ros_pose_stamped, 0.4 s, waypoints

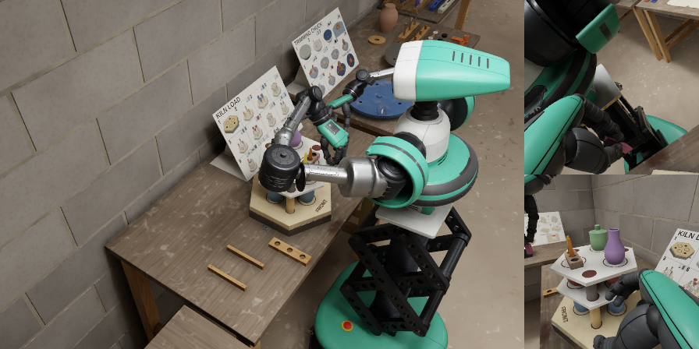R 352 -129 232, -37 58 -72, 69 70 21, 48, tips 15 15 125, 24 79 125, 6 78 125, -10 40 66, -22 39 60. L 246 115 306, -4 1 -100, 100 -6 -4, 0, tips 14 -38 124, 24 -51 125, 6 -49 125, -10 -41 63, -22 -40 57. Base. Camera -228 1168 1322, 42 -60 -68, -82 -57 -1
right_pose: {position: {x: 0.3516, y: -0.1286, z: 0.2323}, orientation: {x: -0.316, y: -0.873, z: -0.228, w: 0.293}}
right_gripper: {position: 0.0483}
right_thumb: {thumb_x: 0.0151, thumb_y: 0.0151, thumb_z: 0.1247}
right_index: {index_x: 0.0241, index_y: 0.0786, index_z: 0.1253}
right_middle: {middle_x: 0.0063, middle_y: 0.0782, middle_z: 0.1252}
right_ring: {ring_x: -0.0098, ring_y: 0.0398, ring_z: 0.0659}
right_little: {little_x: -0.0217, little_y: 0.0394, little_z: 0.0598}
left_pose: {position: {x: 0.2455, y: 0.1152, z: 0.3062}, orientation: {x: -0.727, y: -0.686, z: 0.008, w: 0.018}}
left_gripper: {position: 0.0000}
left_thumb: {thumb_x: 0.0145, thumb_y: -0.0379, thumb_z: 0.1240}
left_index: {index_x: 0.0239, index_y: -0.0509, index_z: 0.1251}
left_middle: {middle_x: 0.0058, middle_y: -0.0495, middle_z: 0.1251}
left_ring: {ring_x: -0.0095, ring_y: -0.0408, ring_z: 0.0631}
left_little: {little_x: -0.0216, little_y: -0.0396, little_z: 0.0573}
base: {forward: 0.0000, left: 0.0000, turn_left: 0.000}

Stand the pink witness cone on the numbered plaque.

right_pose: {position: {x: 0.3516, y: -0.1286, z: 0.2316}, orientation: {x: -0.316, y: -0.873, z: -0.228, w: 0.293}}
right_gripper: {position: 0.0482}
right_thumb: {thumb_x: 0.0152, thumb_y: 0.0148, thumb_z: 0.1243}
right_index: {index_x: 0.0241, index_y: 0.0789, index_z: 0.1251}
right_middle: {middle_x: 0.0063, middle_y: 0.0781, middle_z: 0.1252}
right_ring: {ring_x: -0.0098, ring_y: 0.0398, ring_z: 0.0658}
right_little: {little_x: -0.0215, little_y: 0.0394, little_z: 0.0599}
left_pose: {position: {x: 0.3272, y: 0.0651, z: 0.3444}, orientation: {x: -0.732, y: -0.681, z: 0.015, w: 0.020}}
left_thumb: {thumb_x: 0.0146, thumb_y: -0.0394, thumb_z: 0.1240}
left_index: {index_x: 0.0238, index_y: -0.0507, index_z: 0.1255}
left_middle: {middle_x: 0.0063, middle_y: -0.0493, middle_z: 0.1251}
left_ring: {ring_x: -0.0095, ring_y: -0.0409, ring_z: 0.0634}
left_little: {little_x: -0.0214, little_y: -0.0396, little_z: 0.0578}
base: {forward: 0.0000, left: -0.0001, turn_left: 0.000}
